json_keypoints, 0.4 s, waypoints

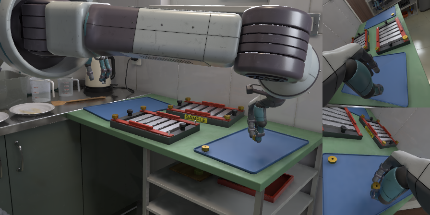R 698 -408 81, 0 0 -100, 67 74 0, 18, tips 21 39 153, 30 78 155, 5 76 154. L 627 421 165, 0 0 -100, -41 91 0, 35, tips 21 -30 154, 30 -85 154, 5 -86 154. Base. Camera -315 -945 477, 69 67 -27, 71 -71 2
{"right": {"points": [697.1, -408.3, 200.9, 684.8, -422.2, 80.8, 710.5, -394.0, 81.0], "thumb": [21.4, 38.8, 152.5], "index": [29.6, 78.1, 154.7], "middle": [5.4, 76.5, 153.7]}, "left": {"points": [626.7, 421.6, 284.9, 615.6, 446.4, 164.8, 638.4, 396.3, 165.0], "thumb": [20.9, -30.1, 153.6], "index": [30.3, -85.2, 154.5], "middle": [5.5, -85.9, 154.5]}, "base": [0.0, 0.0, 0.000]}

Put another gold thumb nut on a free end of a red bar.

{"right": {"points": [658.9, -320.4, 225.8, 653.3, -330.3, 105.8, 663.4, -310.2, 105.8], "thumb": [23.4, 58.8, 146.5], "index": [29.7, 63.6, 150.2], "middle": [6.3, 71.4, 151.7]}, "left": {"points": [626.9, 421.8, 284.1, 615.7, 446.4, 164.1, 638.3, 396.8, 164.2], "index": [30.3, -84.5, 154.9], "middle": [5.5, -85.3, 154.4]}, "base": [-0.1, 0.1, 0.000]}
